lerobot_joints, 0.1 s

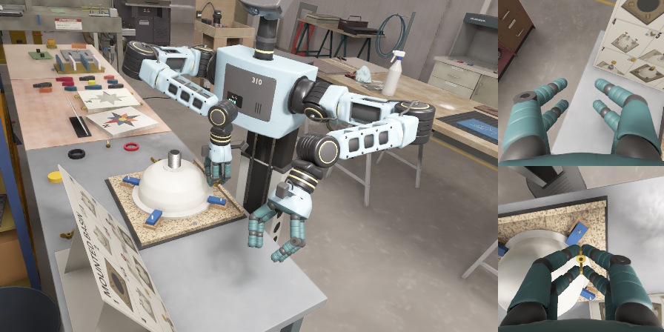R joints 99 7 -103 111 -86 75 -137, 308 54 123, 0 -1 -100, 50 87 0, 0, tips 18 -8 131, 19 7 131, -19 8 131, -19 -7 131. L joints -37 103 36 110 -102 52 -55, 555 384 231, 61 -1 -79, -1 -100 0, 38, tips 18 27 131, 19 -27 131, -19 -27 131, -19 27 130. Torso joints 773. Base. Camera 1037 600 712, -74 -45 -50, -57 81 13
{"right_j1.pos": 99.3, "right_j2.pos": 6.6, "right_j3.pos": -103.5, "right_j4.pos": 111.3, "right_j5.pos": -86.0, "right_j6.pos": 75.5, "right_j7.pos": -137.1, "right_grip.pos": 0, "right_thumb_x.pos": 18.3, "right_thumb_y.pos": -7.7, "right_thumb_z.pos": 130.8, "right_index_x.pos": 18.6, "right_index_y.pos": 7.3, "right_index_z.pos": 131.0, "right_middle_x.pos": -18.6, "right_middle_y.pos": 7.8, "right_middle_z.pos": 130.8, "right_ring_x.pos": -18.6, "right_ring_y.pos": -7.4, "right_ring_z.pos": 130.9, "left_j1.pos": -37.1, "left_j2.pos": 103.0, "left_j3.pos": 36.0, "left_j4.pos": 110.4, "left_j5.pos": -102.0, "left_j6.pos": 51.8, "left_j7.pos": -54.7, "left_grip.pos": 34, "left_thumb_x.pos": 18.2, "left_thumb_y.pos": 26.9, "left_thumb_z.pos": 130.6, "left_index_x.pos": 18.6, "left_index_y.pos": -27.0, "left_index_z.pos": 130.8, "left_middle_x.pos": -18.6, "left_middle_y.pos": -27.1, "left_middle_z.pos": 130.5, "left_ring_x.pos": -18.6, "left_ring_y.pos": 26.7, "left_ring_z.pos": 130.5, "t1.pos": 773.5, "forward.pos": 0.0, "left.pos": 0.0, "turn_left.pos": 0.0}

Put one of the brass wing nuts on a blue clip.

{"right_j1.pos": 96.3, "right_j2.pos": 4.5, "right_j3.pos": -106.4, "right_j4.pos": 110.0, "right_j5.pos": -89.6, "right_j6.pos": 72.8, "right_j7.pos": -144.8, "right_grip.pos": 0, "right_thumb_x.pos": 18.3, "right_thumb_y.pos": 0.5, "right_thumb_z.pos": 127.6, "right_index_x.pos": 18.6, "right_index_y.pos": -6.0, "right_index_z.pos": 124.6, "right_middle_x.pos": -18.6, "right_middle_y.pos": -4.1, "right_middle_z.pos": 124.9, "right_ring_x.pos": -18.6, "right_ring_y.pos": 4.9, "right_ring_z.pos": 124.9, "left_j1.pos": -37.1, "left_j2.pos": 102.9, "left_j3.pos": 36.0, "left_j4.pos": 110.4, "left_j5.pos": -102.0, "left_j6.pos": 51.8, "left_j7.pos": -54.7, "left_grip.pos": 34, "left_thumb_x.pos": 18.4, "left_thumb_y.pos": 26.8, "left_thumb_z.pos": 130.4, "left_index_x.pos": 18.6, "left_index_y.pos": -27.1, "left_index_z.pos": 130.8, "left_middle_x.pos": -18.6, "left_middle_y.pos": -26.9, "left_middle_z.pos": 130.5, "left_ring_x.pos": -18.6, "left_ring_y.pos": 26.6, "left_ring_z.pos": 130.5, "t1.pos": 773.5, "forward.pos": 0.0, "left.pos": 0.0, "turn_left.pos": 0.0}
